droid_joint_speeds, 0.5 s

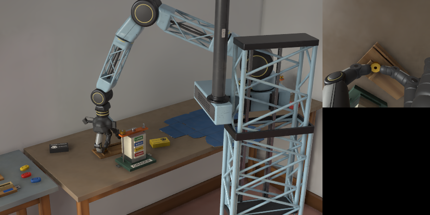R joints -66 62 -3 94 7 24 87, 366 621 21, 0 1 -100, 87 -48 0, 20, tips 0 -24 158, 30 125 157, 0 19 160, -30 124 157. Torso joints 629. Base. Camera -1707 788 1078, 90 -20 -38, -21 -98 0

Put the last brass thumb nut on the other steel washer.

[0.00, 0.00, 0.00, 0.00, 0.00, 0.00, 0.00, 0.97, 0.000, 0.001, -0.003, 0.000, -0.020, 0.016, 0.000, -0.005, -0.004, 0.000, -0.019, 0.014, 0.000, 0.000, 0.000, 0.000]
